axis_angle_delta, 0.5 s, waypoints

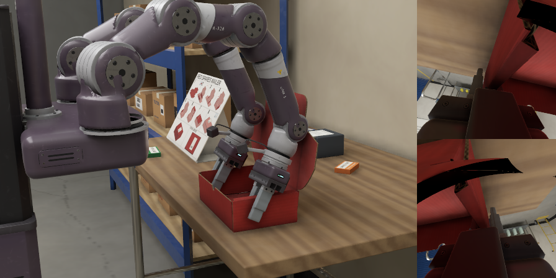R 383 -121 39, -47 -4 -88, -2 -100 5, 19. L 390 130 39, -49 8 -87, -4 -100 -7, 19. Base. Camera -133 -1180 494, 35 91 -23, 93 -37 -3

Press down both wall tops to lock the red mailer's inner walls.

right position: -0.2 -0.5 -1.4; rotation: -0.84 0.53 0.12 0.5; gripper: 1.8
left position: 0.0 0.3 -1.3; rotation: 0.91 -0.28 0.30 0.3; gripper: 1.8
base: 0.0 0.0 0.0
